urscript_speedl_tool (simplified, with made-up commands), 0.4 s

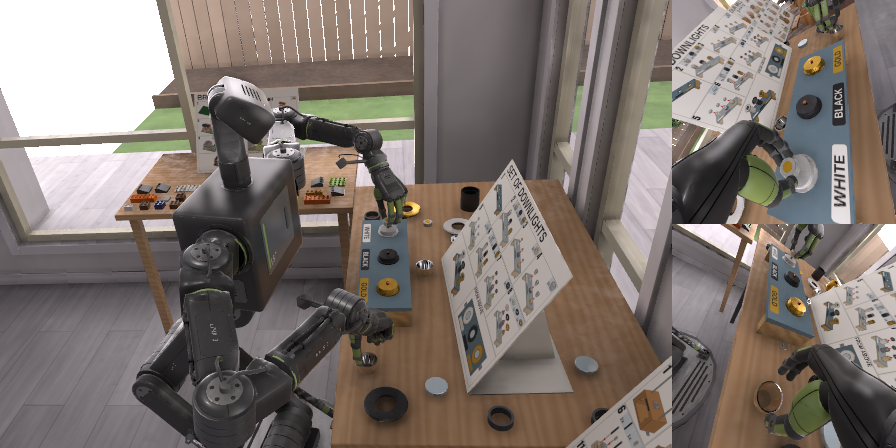R -6 871 897, -1 100 -1, 48 1 88, 54, tips 15 12 125, 24 81 125, 6 82 126, -10 40 66, -21 39 59. L 78 828 1360, 0 100 1, -51 0 86, 21, tips 15 -30 124, 24 -67 125, 6 -65 125, -10 -43 56, -22 -42 51. Base. Camera 1752, -4 52 85, 100 8 0

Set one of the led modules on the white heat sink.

right: speedl(in_tool([0.000, 0.000, 0.000, 0.00, 0.00, 0.00]), a=5)
right: rq_move(110)
right: set_thumb([0.000, 0.000, 0.000])
right: set_index([0.000, 0.000, 0.000])
right: set_middle([0.000, 0.000, 0.000])
right: set_ring([0.000, 0.000, 0.000])
right: set_little([0.000, 0.000, 0.000])
left: speedl(in_tool([0.000, 0.000, 0.015, 0.00, 0.00, 0.00]), a=5)
left: rq_move(239)
left: set_thumb([0.000, 0.013, 0.005])
left: set_index([0.000, -0.004, 0.001])
left: set_middle([0.000, -0.003, 0.001])
left: set_ring([0.000, 0.000, 0.000])
left: set_little([0.000, 0.000, 0.000])
set_base([0.000, 0.000, 0.000])
